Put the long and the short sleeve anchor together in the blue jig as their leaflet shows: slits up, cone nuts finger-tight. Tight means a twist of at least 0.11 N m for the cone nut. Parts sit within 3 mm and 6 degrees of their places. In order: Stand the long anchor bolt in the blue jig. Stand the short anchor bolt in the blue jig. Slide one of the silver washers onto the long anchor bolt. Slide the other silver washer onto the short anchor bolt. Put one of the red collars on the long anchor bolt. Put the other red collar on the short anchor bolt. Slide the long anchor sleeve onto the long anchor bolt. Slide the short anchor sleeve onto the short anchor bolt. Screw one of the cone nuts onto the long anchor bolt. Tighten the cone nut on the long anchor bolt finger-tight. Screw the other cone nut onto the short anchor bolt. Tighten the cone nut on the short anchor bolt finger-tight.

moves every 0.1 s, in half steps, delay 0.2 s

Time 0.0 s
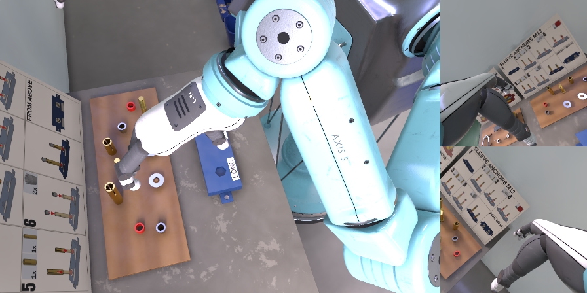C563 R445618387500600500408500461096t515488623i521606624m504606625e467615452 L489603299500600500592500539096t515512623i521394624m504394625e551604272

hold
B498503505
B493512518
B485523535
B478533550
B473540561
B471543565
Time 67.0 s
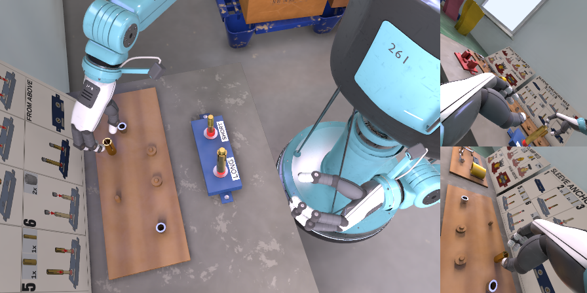C563 R447664337500600500444500417021t515529624i524564625m506565625e493627420 L538649306407500538538500593031t515477624i521430625m504430625e659673320

R502518501t500504500i500495500m500496500
R500508500t500504500i500495500m500496500
Rt500505500i500494500m500496500
Rt500499500i500499500m500496501
Rm500498500
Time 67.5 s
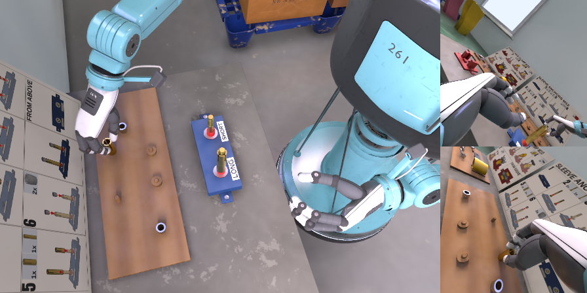C563 R447667337500600500444500417012t515533625i524559626m506560625e493628420 L538649306407500538538500593031t515477624i521430625m504430625e659673320

Rt500506498i499497499m500499499
Rt501510497i499495498m500499498
Rt500507498i499496499m500500499
Rt500506499m500498499
hold
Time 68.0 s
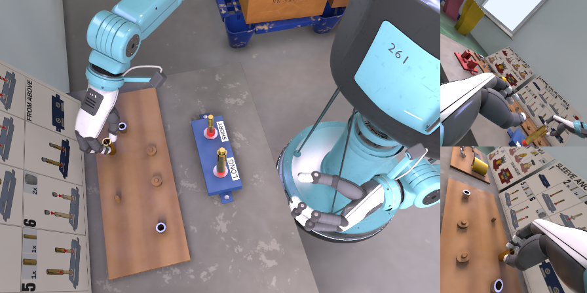C563 R447667337500600500444500417011t515534624i524558626m507560625e493628420 L538649306407500538538500593031t515477624i521430625m504430625e659673320

R500498500t501506499i499496499
R500486500
R500468500t501507498
R503452500i499495498
R513444502
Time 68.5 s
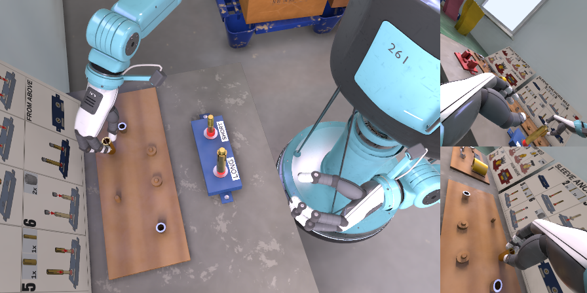C563 R447664337500600500444500417010t515534625i524559626m507560625e493627420 L538649306407500538538500593031t515477624i521430625m504430625e659673320

R547448509502496501500m500497499
R583454515500492500500e500484544
R605460521500490500500t501507498
R611464523500490500500t501508498
R614468522501490498500
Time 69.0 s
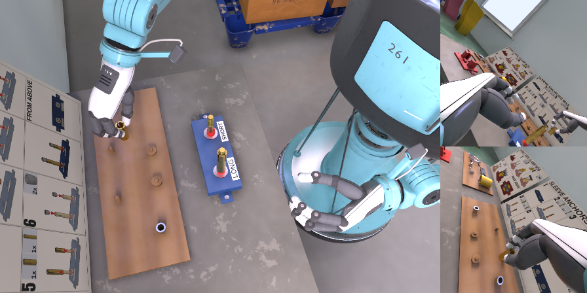C563 R462651340499600500447499415010t515534624i524558626m507559625e492623428 L538649306407500538538500593031t515477624i521430625m504430625e659673320

R614468522501490498500
R613468521501490498500
R606470519501492498500
R582484516501494498500
R555498510500496497500
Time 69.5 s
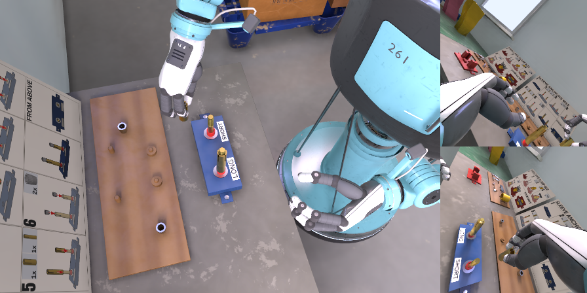C563 R491642346498600500454499411010t515534625i524558626m507559625e493620435 L538649306407500538538500593031t515477624i521430625m504430625e659673320

R527512504
R509516501501498498500
hold
hold
R500500500
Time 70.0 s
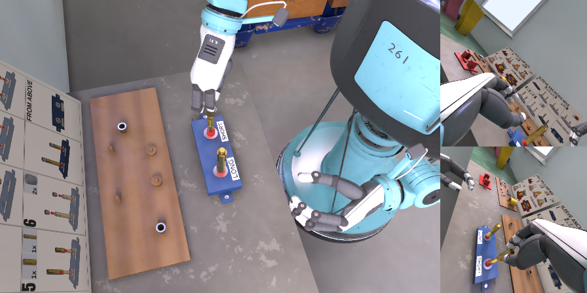C563 R499644347499600500456500410010t515534625i524558626m507559625e494621436 L538649306407500538538500593031t515477624i521430625m504430625e659673320

hold
R500502500
R500508500500500497500
R500516500
R499518502498500499500
R500516500
R500518500
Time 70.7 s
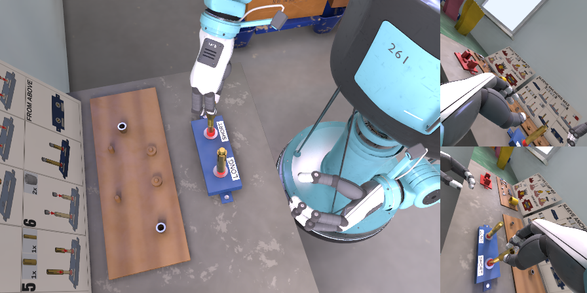C563 R499647347501600499456500410010t515534625i524558626m507559625e495622437 L538649306407500538538500593031t515477624i521430625m504430625e659673320

R500524500m499496499
R500538500
R500550500
R500548500
R500536500
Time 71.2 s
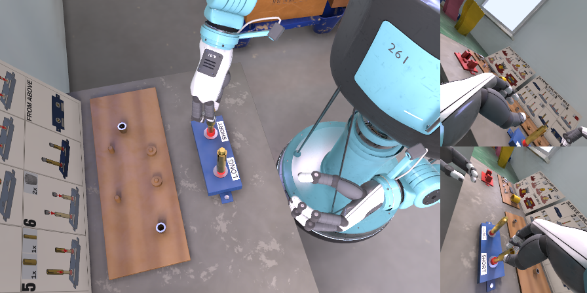C563 R499655347501600500456500410010t515534625i524558626m506559625e496625439 L538649306407500538538500593031t515477624i521430625m504430625e659673320

R502520501
hold
hold
hold
Rt500504499i500498499m500498499
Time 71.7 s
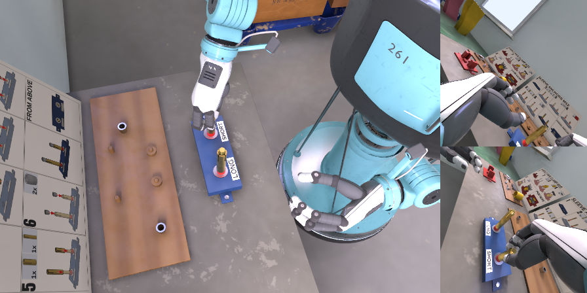C563 R499660347501600499456500410010t515534625i524558626m506559625e498626440 L538649306407500538538500593031t515477624i521430625m504430625e659673320

Rt500501500i500499500m500499500
Rt500499500i500501500m500501500
Rt500498500i500502500m500502500
Rt500498500i500503500m500503500
Rt500497500i500503500m500503500
Rt500493500i500509500m500508500
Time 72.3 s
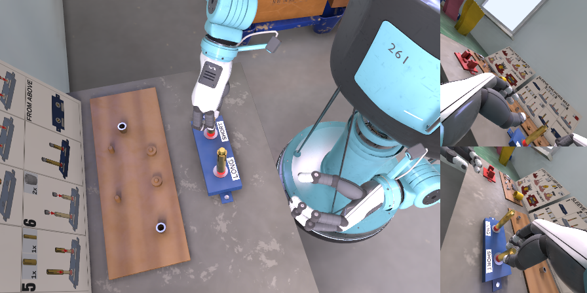C563 R499660347501600499456500410013t515532625i524560626m506560625e497626440 L538649306407500538538500593031t515477624i521430625m504430625e659673320

Ri500507500
hold
Rm501502500
hold
hold
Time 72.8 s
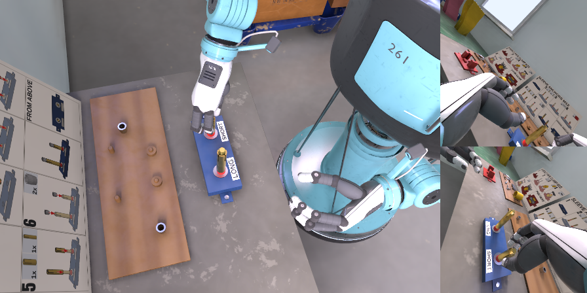C563 R499660347501600499456500410029t515525625i524568626m506569625e497626440 L538649306407500538538500593031t515477624i521430625m504430625e659673320

hold
R500498500
R500486500
R500466500
R495452487500496500500
R486448468501490498500
R475468443500484500500e481498437
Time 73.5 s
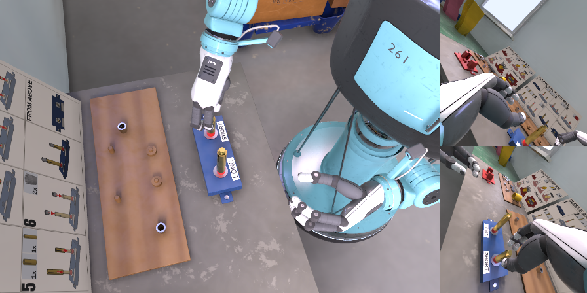C563 R498654346501600499457500410029t515525625i524568626m507569625e496625438 L538649306407500538538500593031t515477624i521430625m504430625e659673320

R464500420500478500500
R459522407500474500500
R456530403500472500500
R458530401499472502500
R456532403499472502500
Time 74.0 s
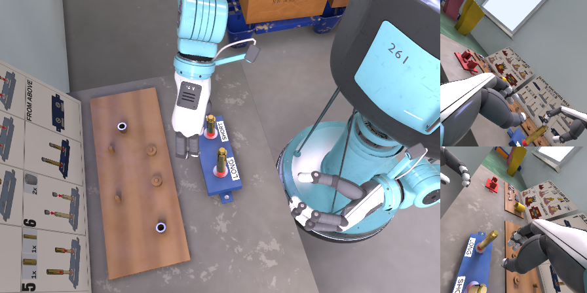C563 R489653326502600500477501403029t515525625i524568626m507569625e493627418 L538649306407500538538500593031t515477624i521430625m504430625e659673320

R456532403498472503500
R455532404498474503500
R462530416499476502500
R470528435499482502500
R482528460499488502500
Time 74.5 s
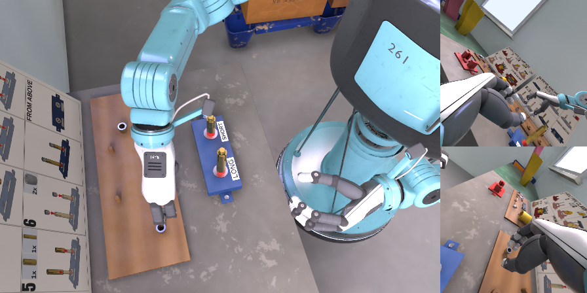C563 R478661301501600501502501400029t515525625i524568626m507569625e496626391 L538649306407500537537500593031t515477624i521430625m504430625e659673320

R490526483
R497520498
R500510500
hold
hold
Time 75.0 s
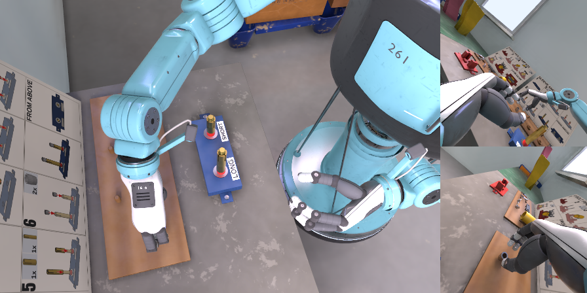C563 R476667295501600500507500400029t515525625i524568626m507569625e499626384 L538649306407500538538500593031t515477624i521430625m504430625e659673320

R499512502499502502500t500507500i500493500m500494500
R499524502t500512500i500488500m500488500
R499528502t500505499i499498499m500498499
R500524500t501509498i499496499m499496499
R500516500t500501500i500496500m500496500
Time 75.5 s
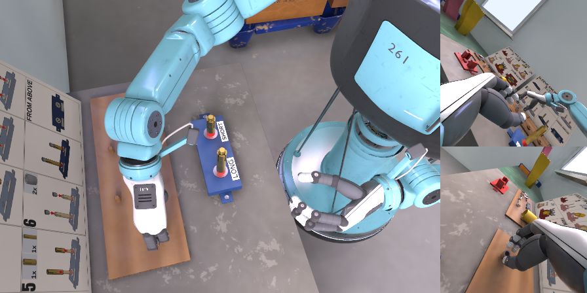C563 R476670295500600500506500400012t515533625i524560626m507561625e499628385 L538649306407500538538500593031t515477624i521430625m504430625e659673320

Rt500503500i500496500m500497500
Rt500506499i499496499m500497499
R500502500t501511496i499496498m500497498
hold
Rt501511496i499494498m500495498
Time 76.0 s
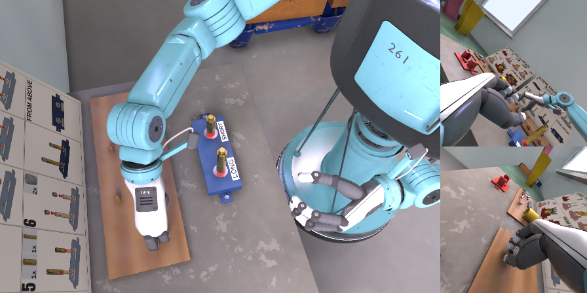C563 R476672295500600500506500400010t515535624i524559625m506560625e500629385 L538649306407500538538500593031t515477624i521430625m504430625e659673320

Rt501510497
hold
R500498500
R502484501
R502468504500498500500
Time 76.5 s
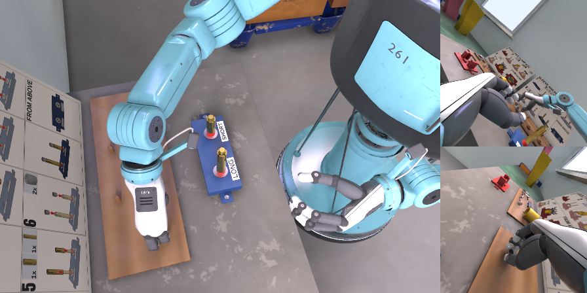C563 R476672295500600500506500400009t515535624i524559625m507560625e500629385 L538649306407500538538500593031t515477624i521430625m504430625e659673320

R509460509500482500500
R516460516500464500500
R519466521502444501500
R523472523502428501500
R527472527501420498500
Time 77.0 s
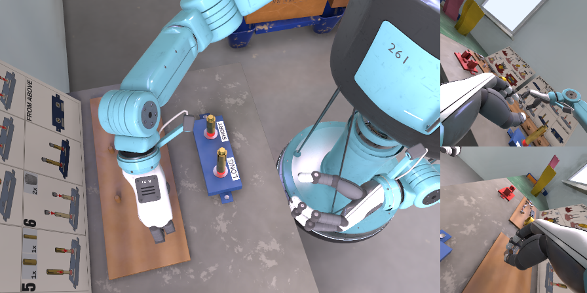C563 R479663299499600500530500405009t515535624i524559625m507560625e498625385 L538649306407500538538500593031t515477624i521430625m504430625e659673320

R531470529501422498500
R534466534500426500500
R537464538502432501500
R537464538503432500500
R536466536503432500500
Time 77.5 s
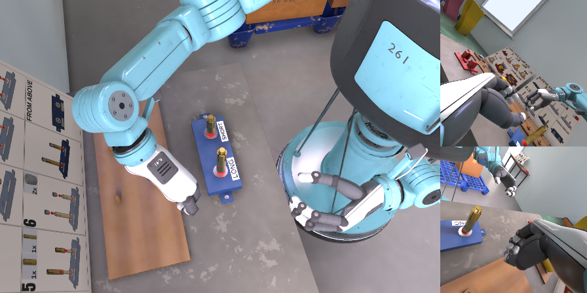C563 R487655307499600499584500445009t515535624i524559625m507560625e499617378 L538649306407500538538500593031t515477624i521430625m504430625e659673320

R534468534503430500500e506468477
R534468534503426500500e504460481
R530470534503424500500e503452482
R528472530503422500500e503436485
R523478523503422500500e510422480
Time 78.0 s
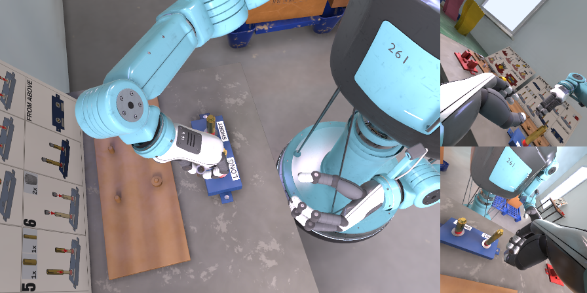C563 R496646316499600500600501508009t515535624i524559625m507560625e500608373 L538649306407500538538500593031t515477624i521430625m504430625e659673320

R517484517503422500500e520418472
R512488514500422500500e525422469
R511488513500420500500e529432474
R514484518502422501500e522440486
R521482522503426500500e510452503
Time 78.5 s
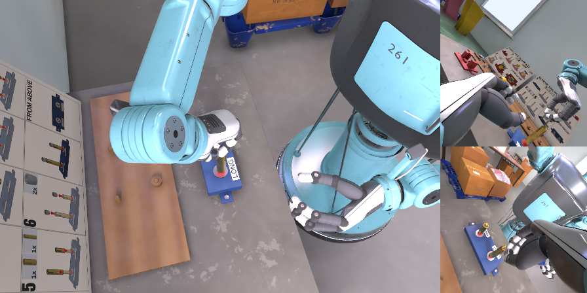C563 R500642321499600499569501572009t515535624i524559625m507560625e504588367 L538649306407500538538500593031t515477624i521430625m504430625e659673320

R518490520501444498500e500470510
R511500515500468500500
R505512506500486500500
R502516501
R501512498
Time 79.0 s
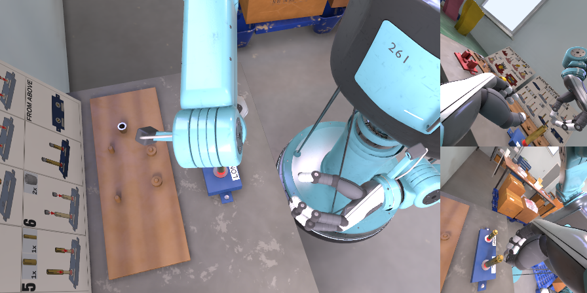C563 R504641325500600500533500595009t515535624i524559625m507560625e505581368 L538649306407500538538500593031t515477624i521430625m504430625e659672320

R500504500
hold
hold
R498510496506500499500
R496516495511500498500e519512474
R498518496
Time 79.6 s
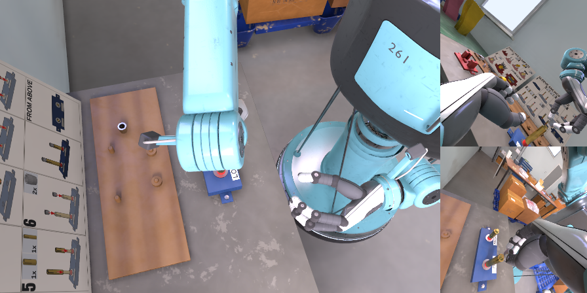C563 R504643325500600501533499594009t515535624i524559625m507560625e505583367 L538649306407500538538500593031t515477624i521430625m504430625e659672320

R500512497503502500500t502510497i499494498
R500506500500516500500
R499502502499532502500
R499500502499556502500
R499500502500576500500e477506528
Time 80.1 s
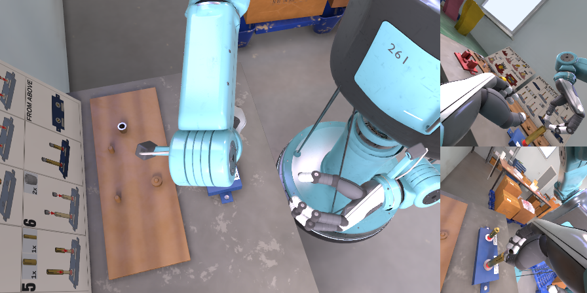C563 R504645325501600505543495590009t515535624i524559625m507560625e506586365 L538649306407500538538500593031t515477624i521430625m504430625e659673320

R499502502500596500500
R499502502499610502500e453494572
R499502504497616500500e442500599
R499500504497616500500e442512619
R500500503498616499500
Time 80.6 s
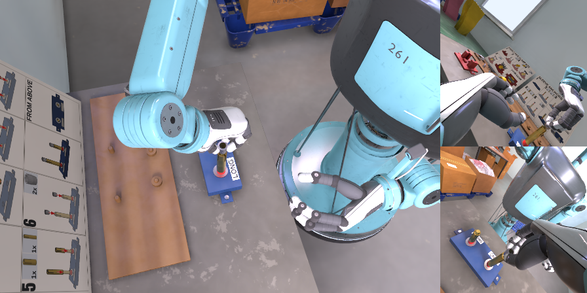C563 R503645325502600503597497523009t515535624i524559625m507560625e496586381 L538649306407500538538500593031t515477624i521430625m504430625e659673320

R500500503497618500500e470484621
R502500501497618500500
R502500501497614500500e498456599
R502500501497600500500
R504500501497588500500e521428540
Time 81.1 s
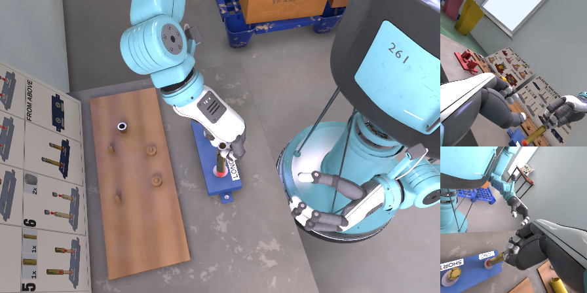C563 R503646325502600499560498420009t515535624i524559625m507560625e489581410 L538649306407500538538500593031t515477624i521430625m504430625e659673320

R506500499497578500500
R503500500497560500500
R502500501500544500500e537428475
R502500501500538500500e523460485
R502500501500536500500e511482495
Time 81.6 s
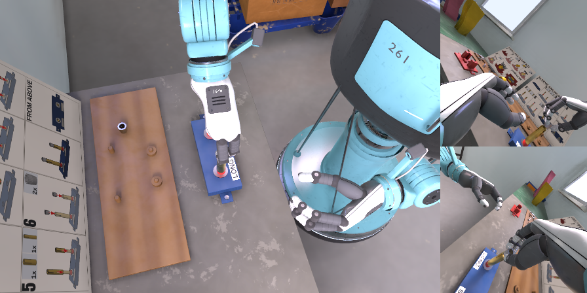C563 R504646325499600497510498401009t515535624i524559625m507560625e497561412 L538649306407500538538500593031t515477624i521430625m504430625e659673320

R500500500500536500500e499502502
R501500498500538500500t503510497i498493498m499495498e487522508
R501502498500556500500e471552509
R500502497500582500500e467562491
R500500497499602502500
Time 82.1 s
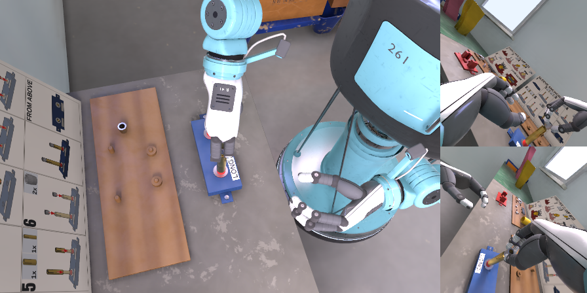C563 R505646325498600498473498404009t515535624i524558625m506560625e496564412 L538649306407500538538500593031t515477624i521430625m504430625e659673320

R501500496499612502500
R501500496498616503500
R500500497499618502500e536492384
R501502498500618503500
R501500498502618501500e542510400
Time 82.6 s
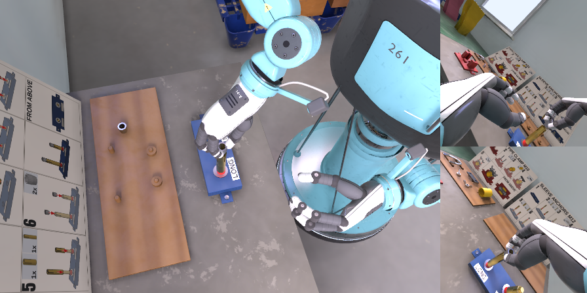C563 R504646325496600499404496471009t516535624i524558625m506559625e498567391 L538649306407500538538500593031t515477624i521430625m504430625e659673320

R501502498502616501500
R501502498502616501500e540520423
R501500498502610501500
R500500500500594503500
R498500499500572500500
